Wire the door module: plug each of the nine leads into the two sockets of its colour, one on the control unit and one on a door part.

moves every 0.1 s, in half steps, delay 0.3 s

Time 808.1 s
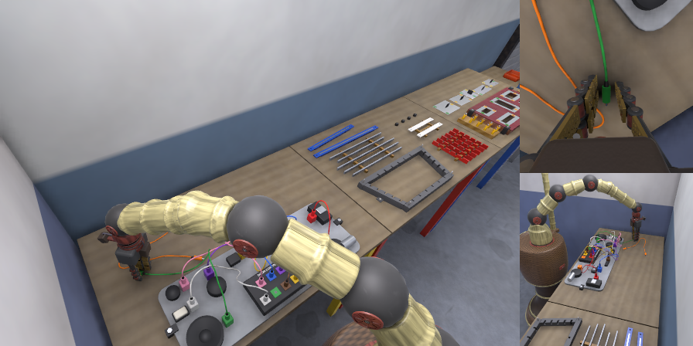C545 R422728361494600500489500401028e512607325

R502502499500500500485
hold
hold
hold
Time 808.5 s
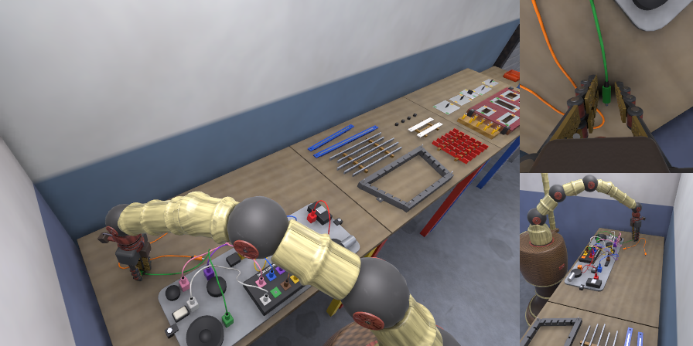C545 R422728361494600501488500401028e512608325

hold
hold
hold
R505500496498500501497
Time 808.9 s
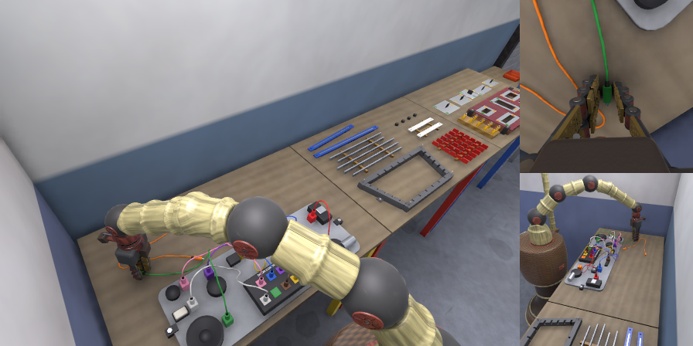C545 R421728362495600501488500401020e511608325

hold
hold
R505484496500500500496
R505462496501494502508
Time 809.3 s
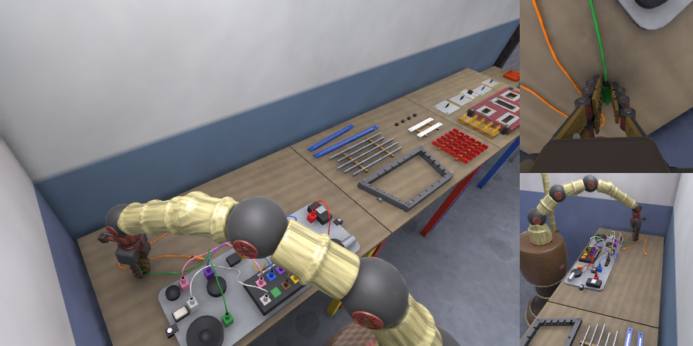C545 R421729361494600501489500401013e511608325

R509426498504478502500
R516400498507460499500
R520402497510438500500
R525422496514418499500
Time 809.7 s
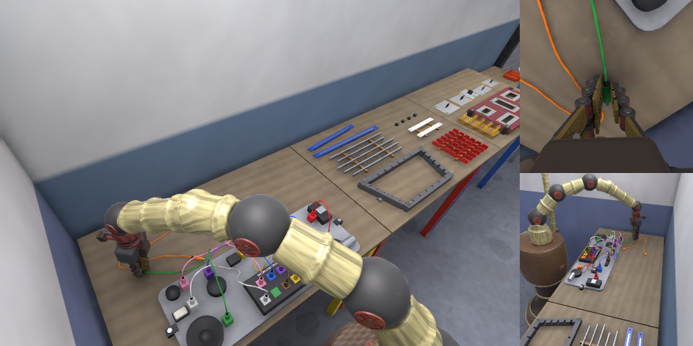C545 R422724361493600501492501400013e513606324

R526450495516410498500
R526468495516408495500
R525484496518406494500
R526492497519406492500
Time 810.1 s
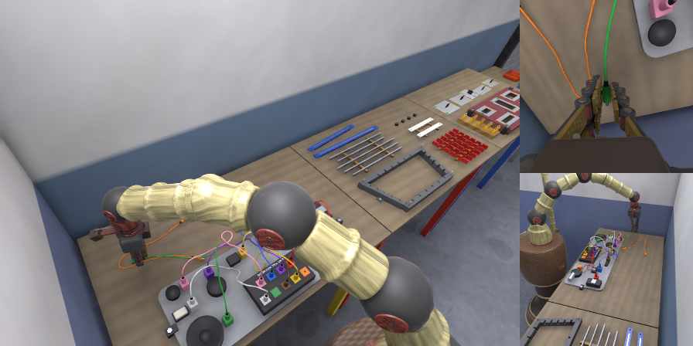C545 R426706361491599506542510410013e520593320

R528498496519408492500
R528500496519408492500
R528512496521408488500
R526526497522410486500
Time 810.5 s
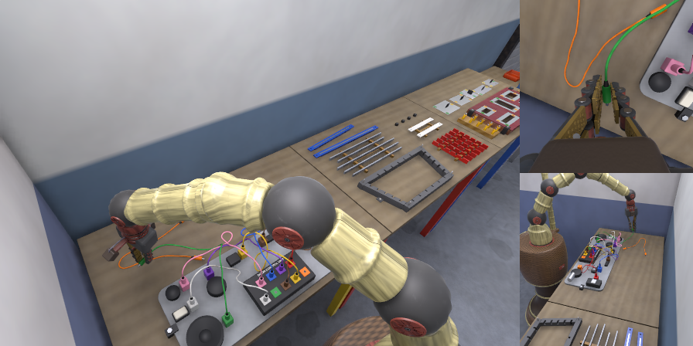C545 R431703360489599513590516460013e526586317

R523550497520416487500
R522568496519424488500
R518566496514448492500
R510550497508472497500
